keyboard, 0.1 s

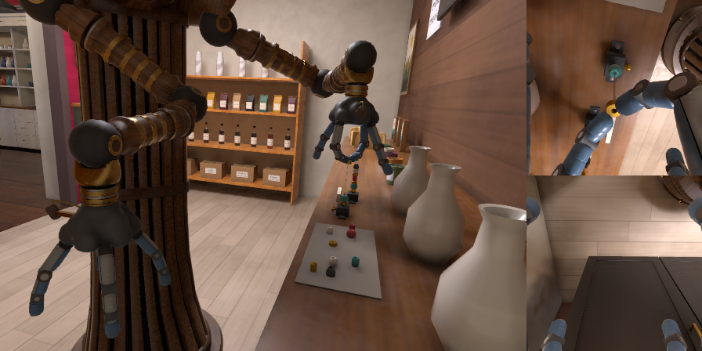R -281 372 550, 0 100 0, 87 0 49, 195, tips 0 -110 179, 109 0 179, 0 109 179, -109 0 179. L 250 165 905, 0 100 0, -77 0 -64, 11, tips 0 15 163, 123 0 175, 0 -16 163, -118 0 177. Base. Camera 1273, 1 23 97, 100 -5 0

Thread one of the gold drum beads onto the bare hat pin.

L> f9 x11
